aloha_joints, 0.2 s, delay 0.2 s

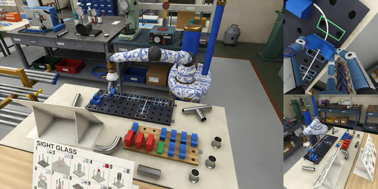R joints 37 67 -64 75 67 75 75, 293 -527 39, 14 1 -99, -99 -1 -14, 51, tips 0 -75 146, 8 8 148, -10 9 149. Torso joints 537. Base. Camera 1293 -19 818, -77 -21 -60, -26 97 -1
[0.640, 1.163, -1.113, 1.317, 1.173, 1.313, 1.310, 0.36, 0.000, -0.075, 0.146, 0.008, 0.008, 0.148, -0.010, 0.009, 0.149, 0.537, 0.000, 0.000, 0.000]

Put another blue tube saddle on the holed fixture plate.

[0.641, 1.168, -1.107, 1.320, 1.178, 1.305, 1.307, 0.26, 0.000, -0.068, 0.150, 0.009, -0.002, 0.144, -0.006, 0.003, 0.147, 0.537, 0.000, 0.000, 0.000]
